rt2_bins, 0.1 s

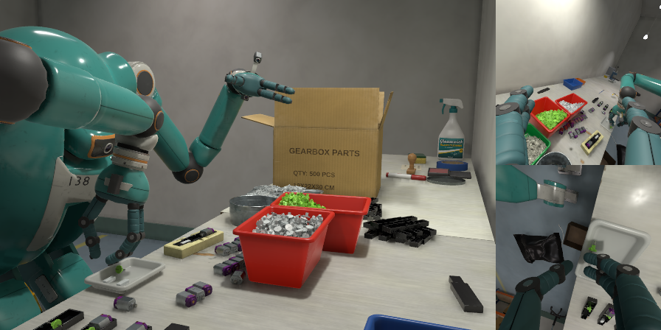R 301 -169 44, -16 -25 -95, 95 23 -22, 15, tips 0 -16 146, 12 16 147, -12 15 147. L 405 271 316, 56 -82 -7, -78 -56 27, 126, tips 0 75 145, 12 -74 147, -12 -74 147. Camera 816 -807 316, -37 91 -16, 93 38 0

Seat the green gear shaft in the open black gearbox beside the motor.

0 128 129 126 128 128 127 225 128 128 128 128 128 128 128 128 128 128 128 128 128 128 128 0 128 128 128 128 128 128 128 128 128
